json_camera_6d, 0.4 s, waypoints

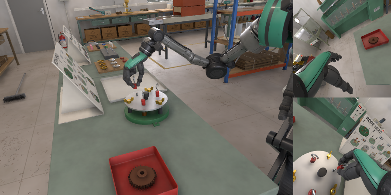R -50 -58 879, 5 89 45, -97 15 -18, 8, tips 15 35 124, 24 57 125, 7 60 125, -10 43 56, -22 42 51. L 290 12 388, 6 89 46, 77 -33 54, 96, tips 15 12 123, 21 -106 124, 4 -106 125, -13 -107 122, -28 -104 102. Camera 468, -6 -89 -46
{"right": {"position": [-0.050, -0.058, 0.879], "rotation": [0.224, 0.429, -0.875, -0.973, 0.147, -0.177], "gripper": 0.008, "thumb": [0.015, 0.035, 0.124], "index": [0.024, 0.057, 0.125], "middle": [0.007, 0.060, 0.125], "ring": [-0.010, 0.043, 0.056], "little": [-0.022, 0.042, 0.051]}, "left": {"position": [0.290, 0.012, 0.388], "rotation": [-0.632, -0.320, 0.706, 0.773, -0.331, 0.542], "gripper": 0.096, "thumb": [0.015, 0.012, 0.123], "index": [0.021, -0.106, 0.124], "middle": [0.004, -0.106, 0.125], "ring": [-0.013, -0.107, 0.122], "little": [-0.028, -0.104, 0.102]}}

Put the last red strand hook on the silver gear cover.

{"right": {"position": [-0.047, -0.052, 0.883], "rotation": [0.224, 0.429, -0.875, -0.973, 0.148, -0.176], "gripper": 0.000, "thumb": [0.014, 0.040, 0.123], "index": [0.024, 0.055, 0.124], "middle": [0.006, 0.055, 0.123], "ring": [-0.010, 0.043, 0.056], "little": [-0.022, 0.041, 0.052]}, "left": {"position": [0.290, 0.012, 0.387], "rotation": [-0.632, -0.320, 0.706, 0.773, -0.331, 0.542], "gripper": 0.096, "thumb": [0.015, 0.012, 0.123], "index": [0.021, -0.106, 0.124], "middle": [0.004, -0.106, 0.125], "ring": [-0.013, -0.107, 0.122], "little": [-0.028, -0.104, 0.102]}}
